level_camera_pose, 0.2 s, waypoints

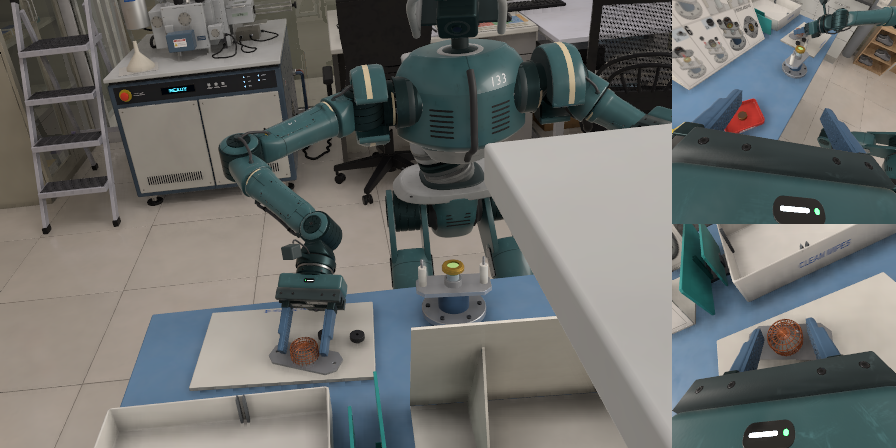R -125 685 841, -18 55 -82, -97 1 23, 60. L 466 514 1040, -81 46 -37, -39 4 92, 110. Camera 719, -5 48 87, 99 10 0
R469671460482555418403501523060 L616628510419546463461504592110

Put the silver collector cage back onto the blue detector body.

R469672460482555418403501522060
